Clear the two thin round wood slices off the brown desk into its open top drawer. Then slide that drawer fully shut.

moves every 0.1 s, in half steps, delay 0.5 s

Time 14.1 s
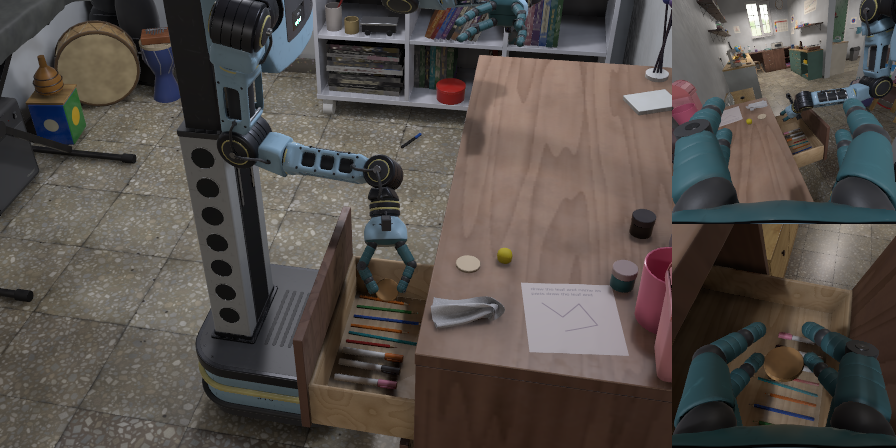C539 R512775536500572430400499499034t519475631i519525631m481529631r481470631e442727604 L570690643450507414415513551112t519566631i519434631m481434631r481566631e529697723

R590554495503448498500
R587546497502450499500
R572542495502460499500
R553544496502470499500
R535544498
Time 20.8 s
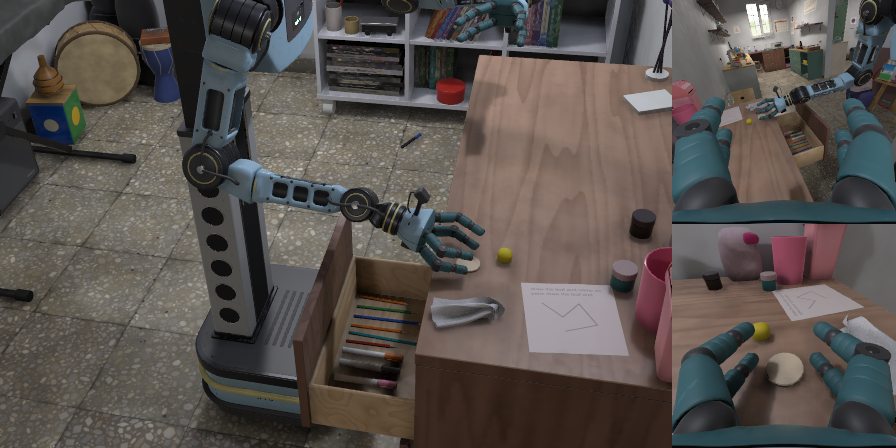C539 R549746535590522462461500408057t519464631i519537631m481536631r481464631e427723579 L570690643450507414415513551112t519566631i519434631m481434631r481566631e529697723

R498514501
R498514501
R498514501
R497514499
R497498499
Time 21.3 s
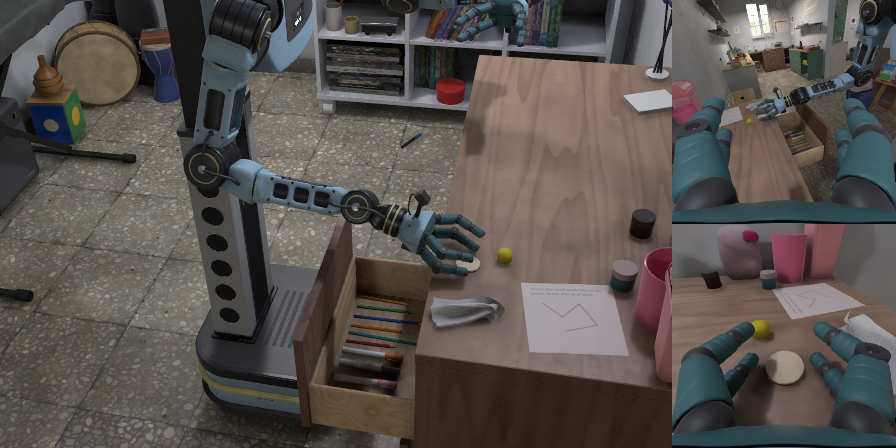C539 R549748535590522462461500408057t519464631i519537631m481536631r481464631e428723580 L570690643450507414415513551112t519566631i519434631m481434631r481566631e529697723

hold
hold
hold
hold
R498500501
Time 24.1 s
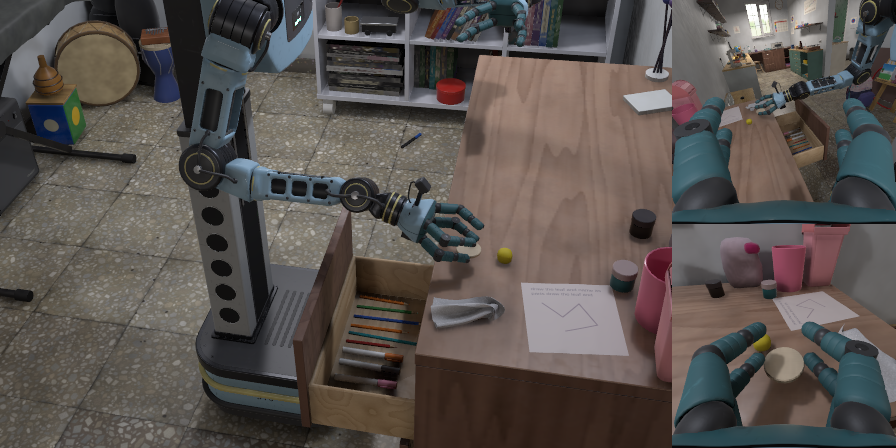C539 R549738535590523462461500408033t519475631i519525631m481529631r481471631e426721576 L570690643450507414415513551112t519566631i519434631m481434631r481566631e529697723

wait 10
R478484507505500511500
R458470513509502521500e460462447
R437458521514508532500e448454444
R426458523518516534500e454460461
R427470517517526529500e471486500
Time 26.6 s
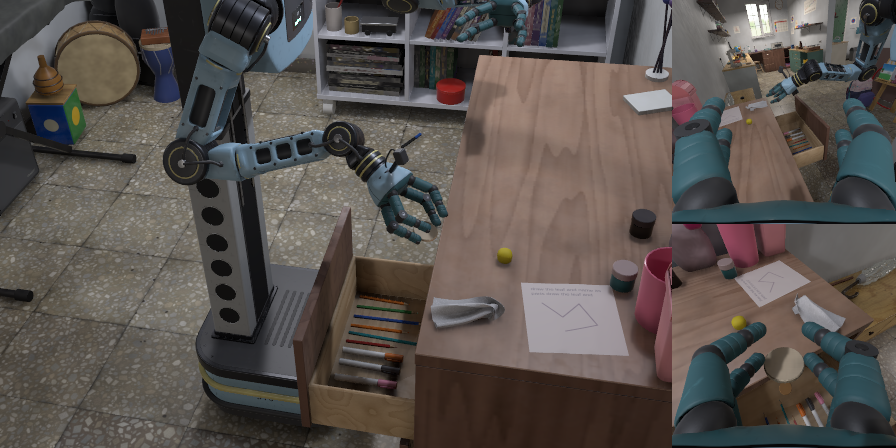C539 R529732536563549440430503429034t519475631i519525631m481529631r481471631e420720581 L570690643450507414415513551112t519566631i519434631m481434631r481566631e530697723

R458512485507552507500
R457518483509552506500
R457530483511552505500
R458556477513550506500
R461584473514546507500e543508517
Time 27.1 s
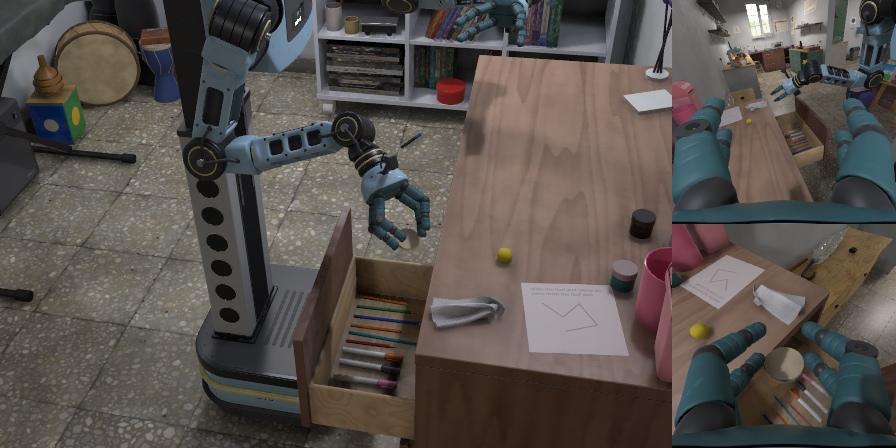C539 R520734533537555425410504457034t519475631i519525631m481529631r481471631e428725592 L570690643450507414415513551112t519566631i519434631m481434631r481566631e529697723

R467612469517536508500e531506506
R474628469518524505500e519504497
R483638471518512502500e512502489
R489642473520502501500e509500484
R492644474519496499500e516502492
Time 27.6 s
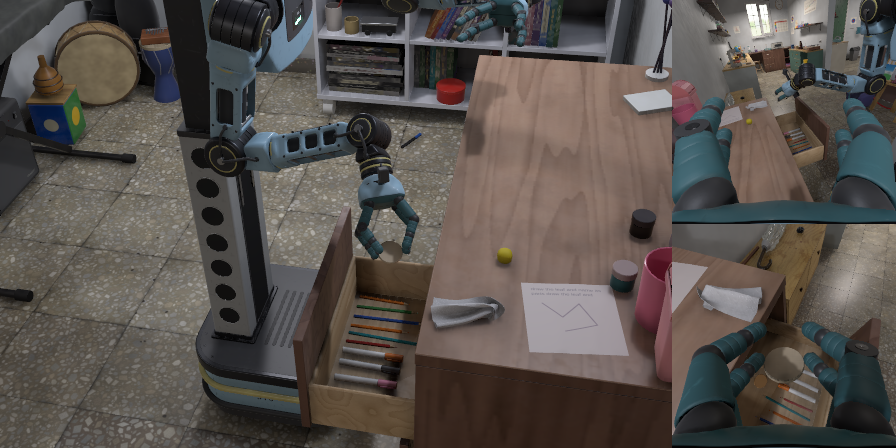C539 R512742528509561422401502490034t519475631i519525631m481529631r481471631e437727598 L570690643450507414415513551112t519566631i519434631m481434631r481566631e529697723

R498646475519492499500e526502495
R509644477516486499500
R520640479516480499500
R543624481513470498500
R562606485511460498500
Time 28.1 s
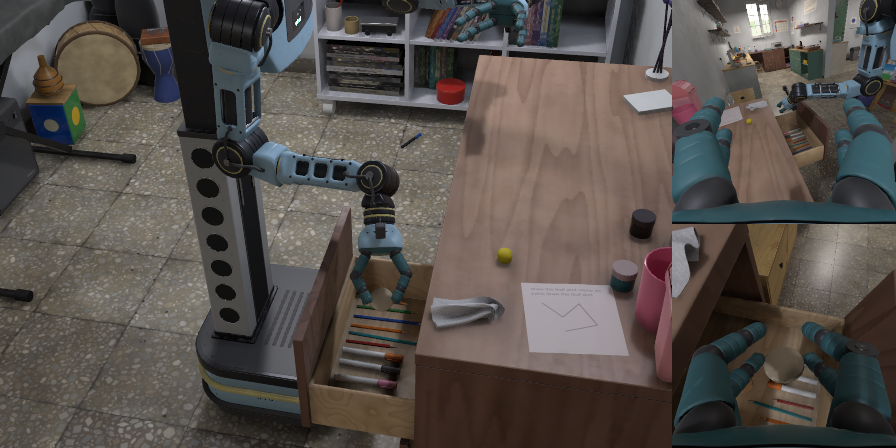C539 R508769522500570429400499500034t519475631i519525631m481529631r481471631e440727596 L570690643450507414415513551112t519566631i519434631m481434631r481566631e529697723

R579580488506452498500
R588562492503448498500
R589548493502450499500
R583544495502452499500
R565542497502462499500
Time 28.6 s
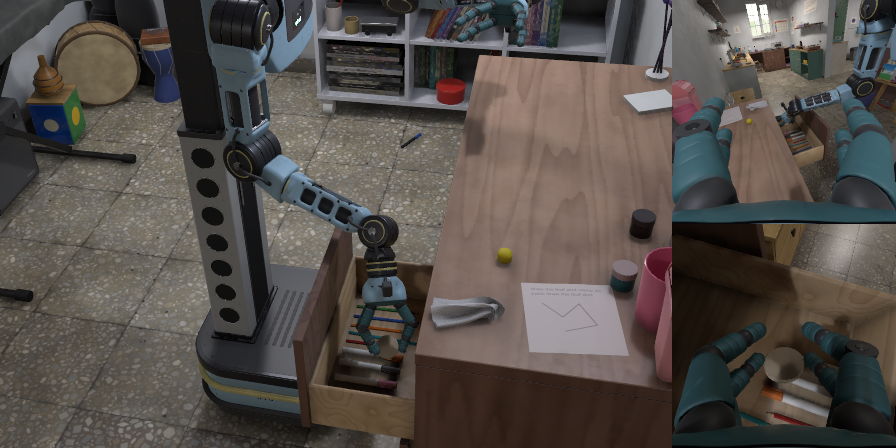C539 R514796518508577437401499486034t519475631i519525631m481529631r481471631e448727591 L570690643450507414415513551112t519566631i519434631m481434631r481566631e529697723

R547542498502474499500
R529542497
R518540498499492498500
Rt500497500i500503500m500499500r500501500
Rt500492500i500508500m500504500r500496500
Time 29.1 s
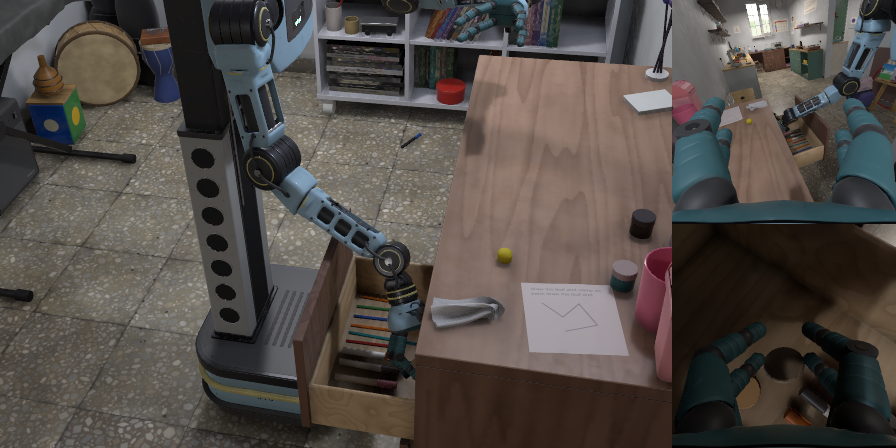C539 R531807517527578443410499456034t519475631i519525631m481529631r481471631e459725581 L570690643450507414415513551112t519566631i519434631m481434631r481566631e529697723

R499502503t500489500i500511500m500508500r500492500
hold
hold
hold
hold
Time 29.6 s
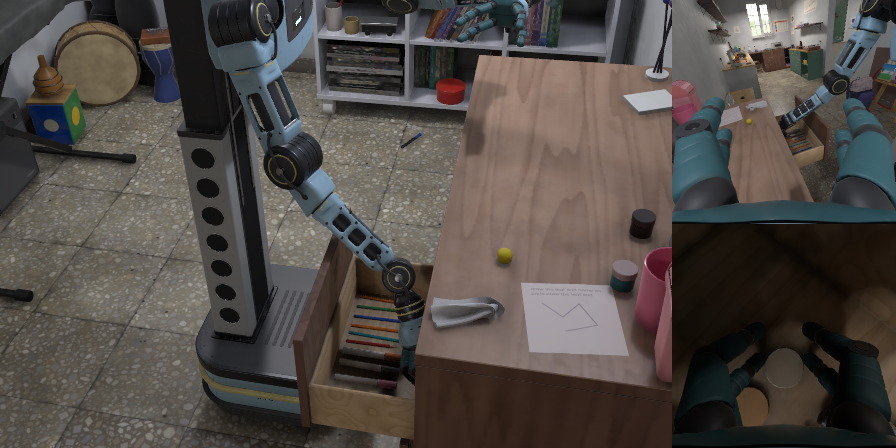C539 R535814516531577445413500450038t519473631i519527631m481529631r481471631e468721578 L571690643450507414415513551112t519566631i519434631m481434631r481566631e529697723

hold
R494476502502502499500
R483456504502506499500e446518512
R463442506502516499500e423526525
R440440507502528499500
R419444508500540500500
R408444506500548500500t500506500i500494500m500494500r500506500
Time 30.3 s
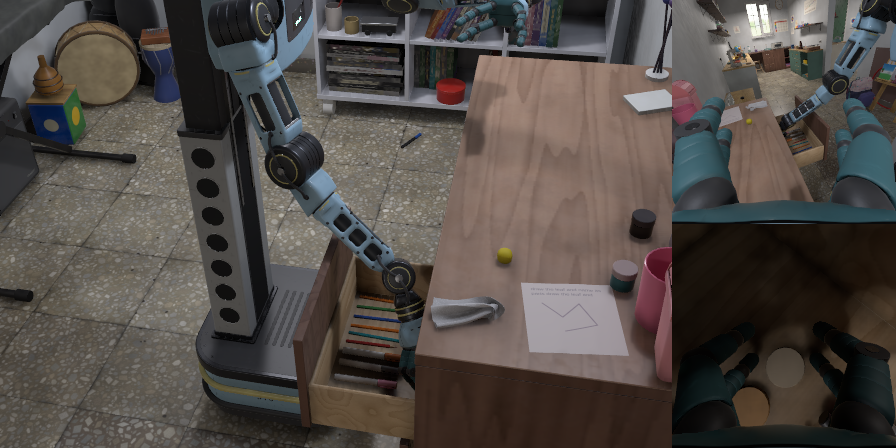C539 R535814516531577445413500450056t519464631i519536631m481536631r481464631e467722578 L570690643450507414415513551112t519566631i519434631m481434631r481566631e529697723

R402438508498550501500t500502500i500497500m500497500r500503500
R401424506497548499500i500497500m500497500r500503500
R411402504494538499500t500505500i500495500m500495500r500505500e439502548
R425380502493526500500t500505500e436498538
R445364501490510499500i500495500m500495500r500505500e438496527
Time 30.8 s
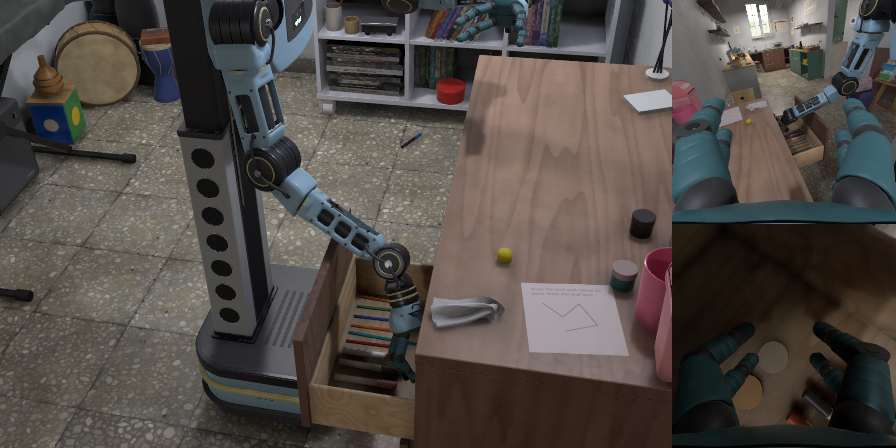C539 R526804517523578442407501464056t519464631i519536631m481536631r481464631e452726585 L570690643450507414415513551112t519566631i519434631m481434631r481566631e529697723

R462356501488498501500t500504500i500495500m500495500r500505500e443494519
R471352500487490499500t500501500i500497500m500498500r500502500e446492510
R471350500487486499500t500501500m500498500r500502500e448490501
R457354497487482499500t500501500i500498500m500498500r500502500e433484497
R438364493488476501500e414474490
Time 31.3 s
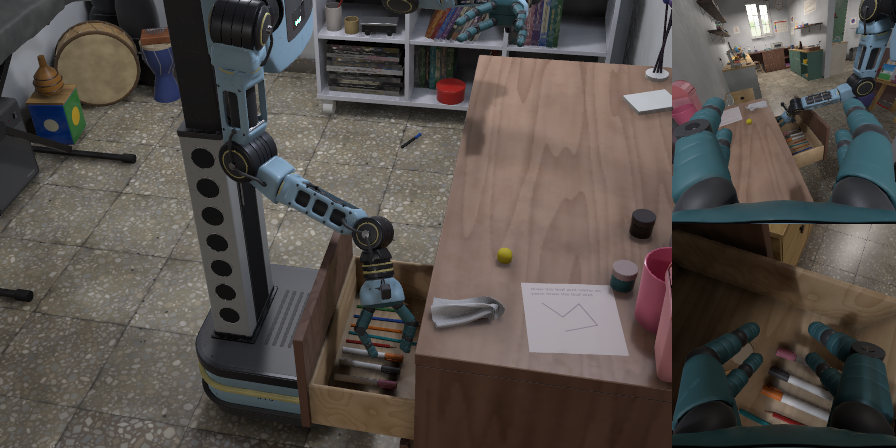C539 R509786518509577436401501488043t519471631i519530631m481530631r481470631e440727594 L570690643450507414415513551112t519566631i519434631m481434631r481566631e529697723

R411388478490466499500i500497500m500498500r500502500e383456484
R390416465493458500500t500501500m500498500r500502500e360434481
R373448458494454499500i500498500m500498500r500502500e344408486
R362472463497454499500i500501500m500501500r500499500
R356492483497456499500m500501500r500499500e364378534
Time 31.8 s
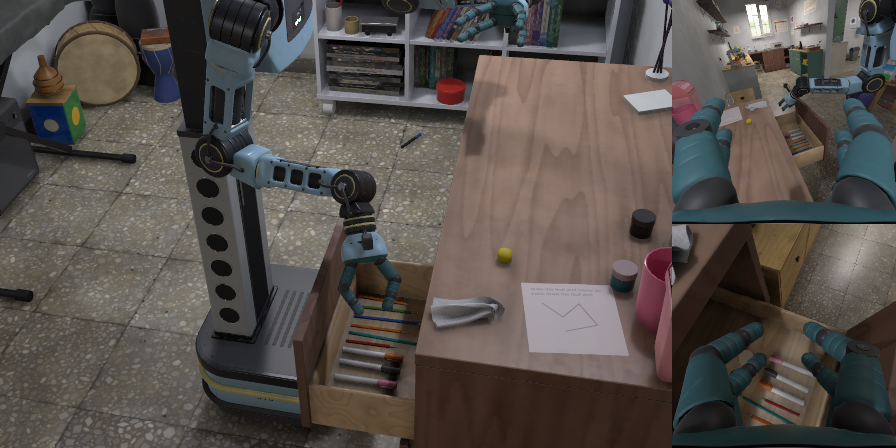C539 R502758518515572432402501481037t519473631i519526631m481526631r481474631e427725595 L570690643450507414415513551112t519566631i519434631m481434631r481566631e530697723

R355510506497458499500e389378560
R366536522496458498500e419392566
R382566528495460496500e443410548
R411598521494466494500e468448517
R440622514494472494500e487480484
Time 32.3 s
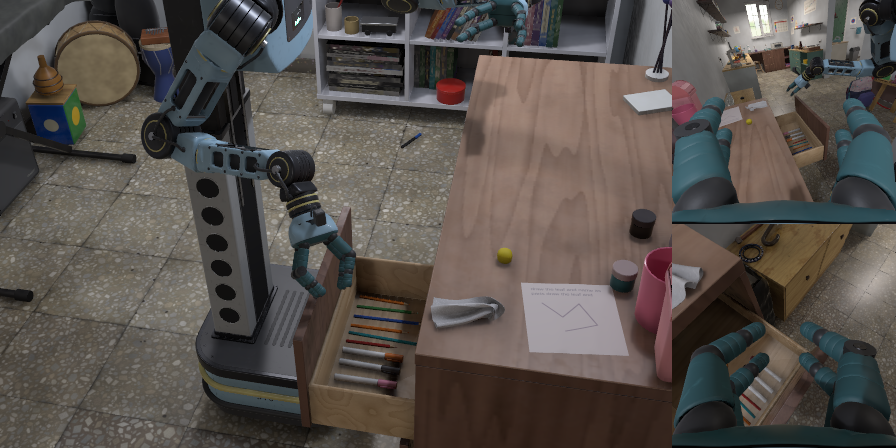C539 R477745511535569437413501451034t519475631i519524631m481525631r481475631e398707594 L570690643450507414415513551112t519566631i519434631m481434631r481566631e530697723

R473630506494478494500e506514462
R501622502495482496500e521538459
R527586497e536558478
R548548492e545566499
R563518489e552568513
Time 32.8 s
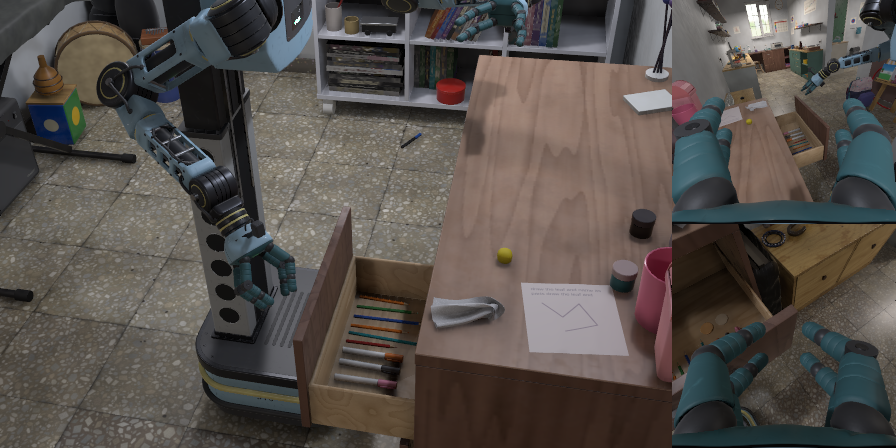C539 R458756516551567447427501431034t519475631i519525631m481526631r481475631e387692601 L570690643450507414415513551112t519566631i519434631m481434631r481566631e530697722

R574504484
R589500479
R608498474t500498501
R623498471
R629498469
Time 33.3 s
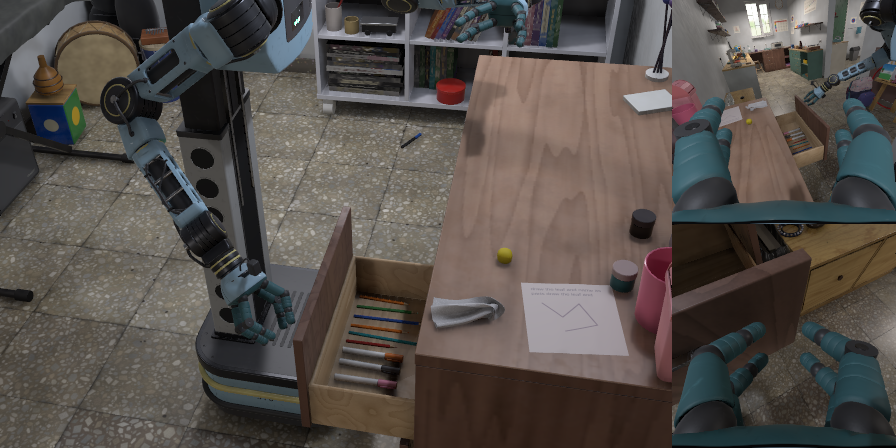C539 R461775515558564450434501425034t519475631i519525631m481526631r481475631e393701597 L570690643450507414415513551112t519566631i519434631m481434631r481566631e530697722

R629498469t501497501
R630496471t501496501
R629496469
R627496470t500496501
R613494475
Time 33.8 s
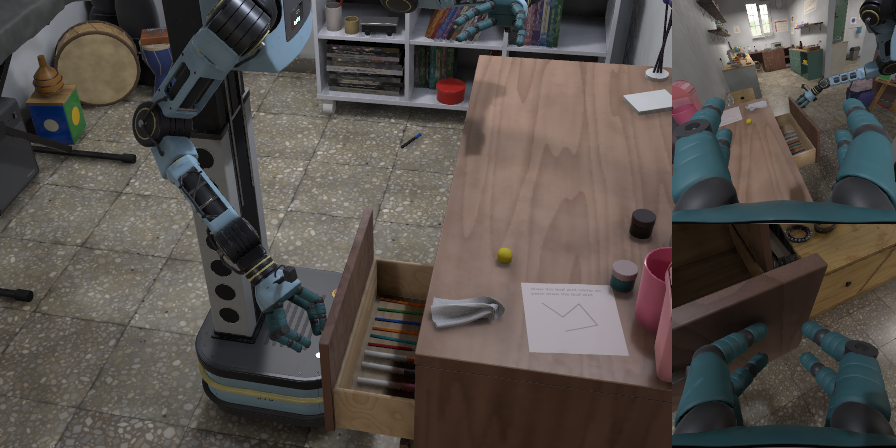C539 R480775511558565451435501424033t518477630i519525631m481526631r481475631e408716597 L570690643450507414415513551112t519566631i519434631m481434631r481566631e530697723

R590494480t500496501
R560496489
hold
hold
hold
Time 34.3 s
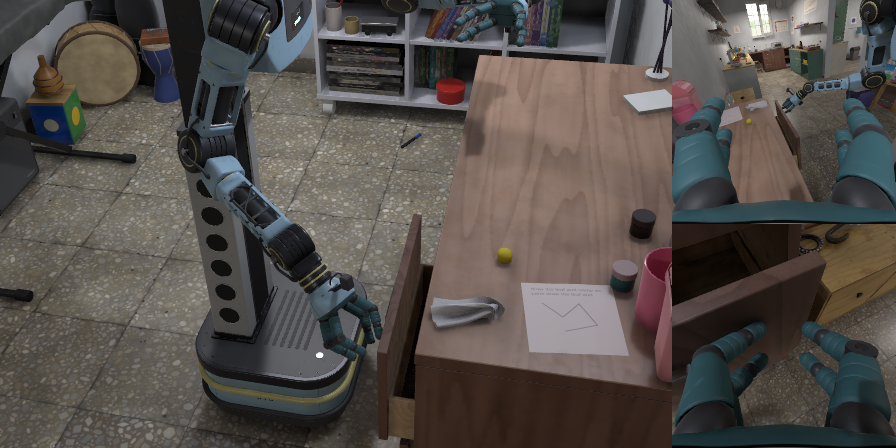C539 R507776504558565450434501424034t519475631i519525631m481526631r481475631e429725591 L570690643450507414415513551112t519566631i519434631m481434631r481566631e530697723

hold
hold
hold
R501498502
R503498501
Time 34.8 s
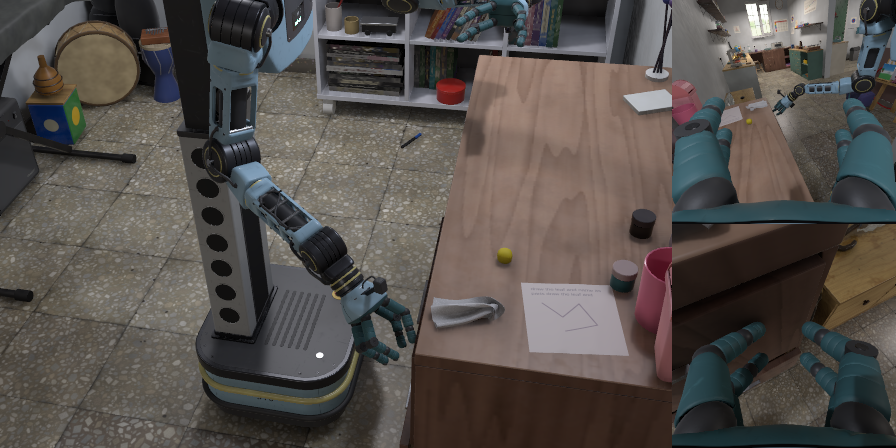C539 R514775503558565450434500425035t518474631i519525631m481526631r481475631e436726590 L570690643450507414415513551112t519566631i519434631m481434631r481566631e529697723

hold
R504498499
R504498499
R504498499
R504498499
R504498499
R506498498
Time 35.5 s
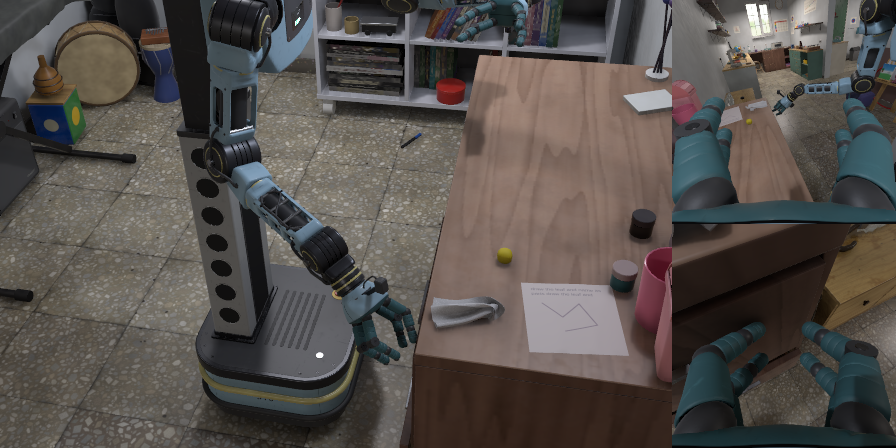C539 R515775503558565450434500425035t518474631i519525631m481526631r481475631e436726589 L570690643450507414415513551112t519566631i519434631m481434631r481566631e530697723

R507498500
hold
R504498499
R504498499
R506498498
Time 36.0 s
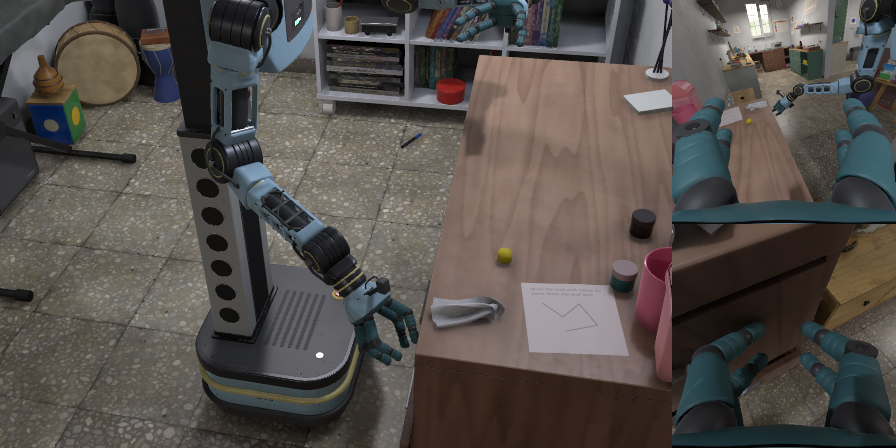C539 R516775502558565450434501425035t518474631i519525631m481526631r481475631e437726589 L570690643450507414415513551112t519566631i519434631m481434631r481566631e530697723

hold
R508498497t501497501
R508498497
R500500500
hold
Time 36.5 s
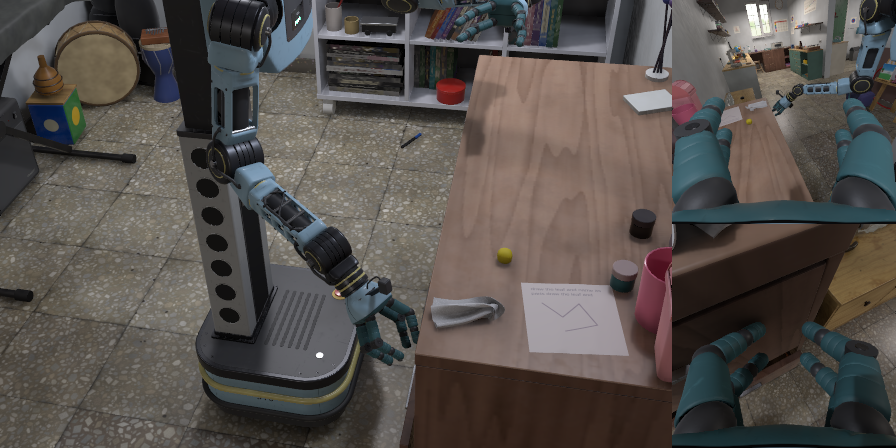C539 R516775502558565450434501424034t518475631i519525631m481526631r481475631e438727589 L570690643450507414415513551112t519566631i519434631m481434631r481566631e530697723

hold
Rt502496501
Rt501495501
hold
R499498498t501489500i500506500m500505500r500494500
R487498502t501481499i500512500m500512500r500488500
R471496507t501479499m500511500
R439488517t500481499
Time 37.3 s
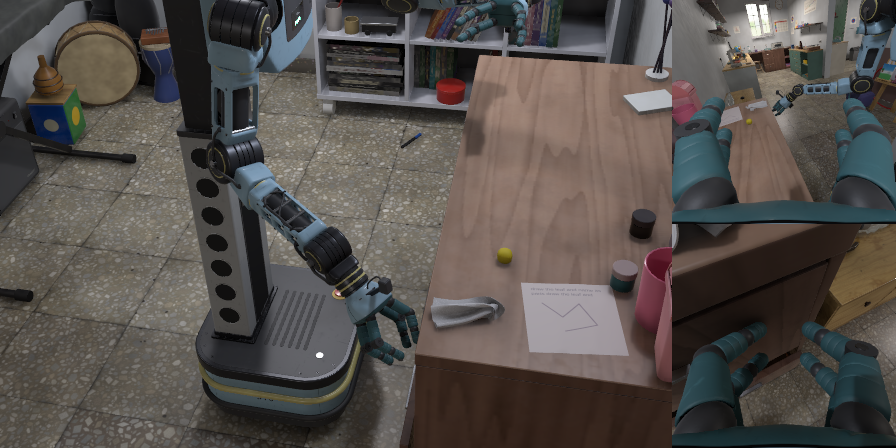C539 R516775502558565450435501424034t519475631i519525631m481526631r481475631e438727589 L570690643450507414415513551112t519566631i519434631m481434631r481566631e530697723

R412478523t500488499
R394466525t499502500
R400460523t499508501
R429468516t499510501
R461480509
hold
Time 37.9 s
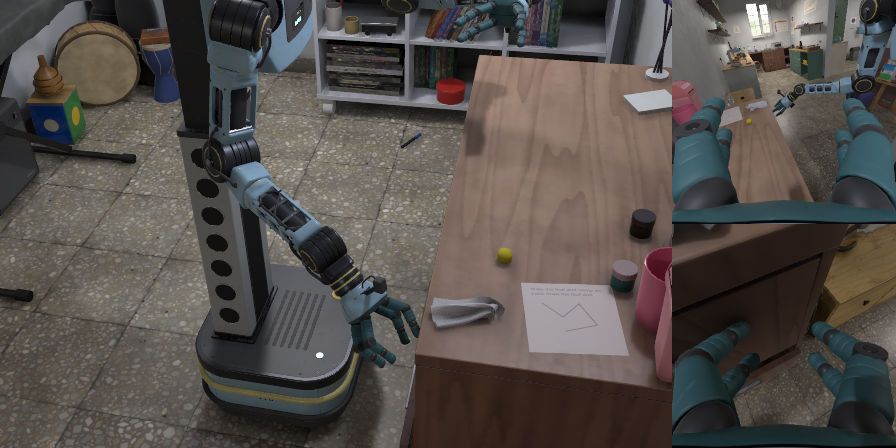C539 R511775504558565450434501425065t520455630i519536631m481536631r481464631e431726592 L571690643450507414415513551112t519566631i519434631m481434631r481566631e530697723

hold
hold
hold
hold
hold
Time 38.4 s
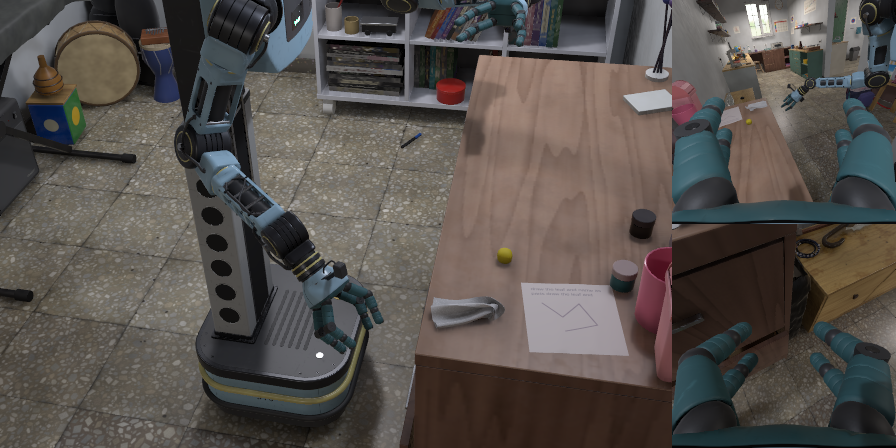C539 R496769507558565450434501425058t518463631i519537631m481537631r481463631e420722596 L570690643450507414415513551112t519566631i519434631m481434631r481566631e530697723

hold
hold
hold
hold
hold
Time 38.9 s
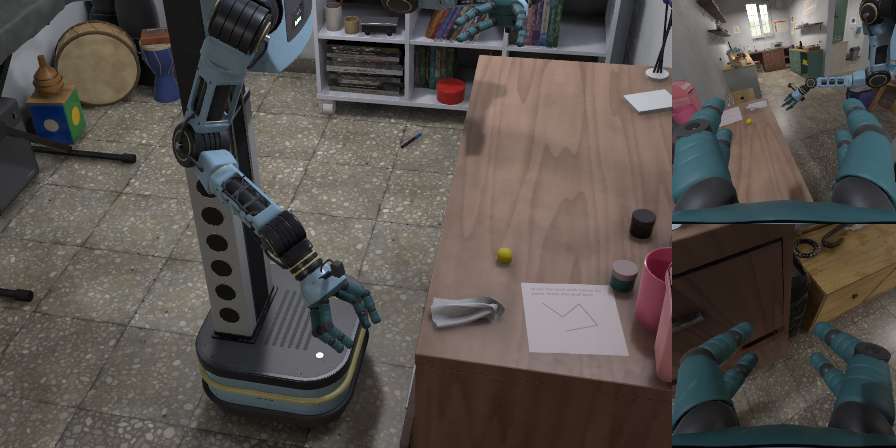C539 R496769507558565450434501425058t518463631i519537631m481537631r481463631e420722596 L570690643450507414415513551112t519566631i519434631m481434631r481566631e530697723

hold
hold
hold
hold
hold
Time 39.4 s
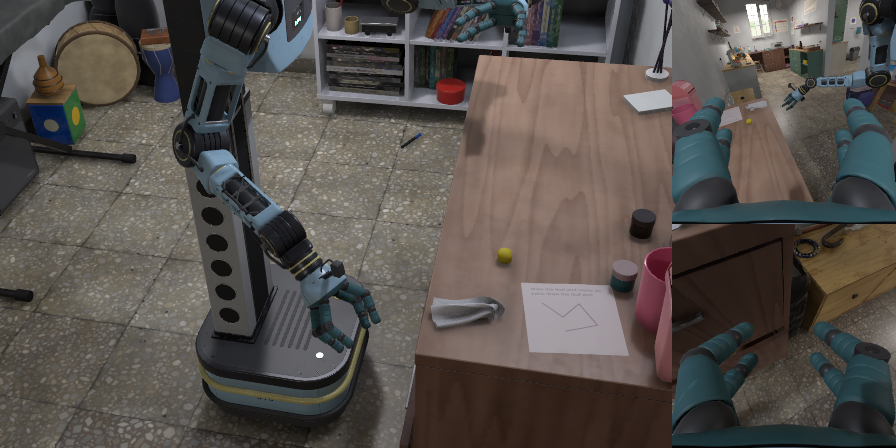C539 R496769507558565450434501425058t518463631i519537631m481537631r481463631e420722596 L570690643450507414415513551112t519566631i519434631m481434631r481566631e530697723

done
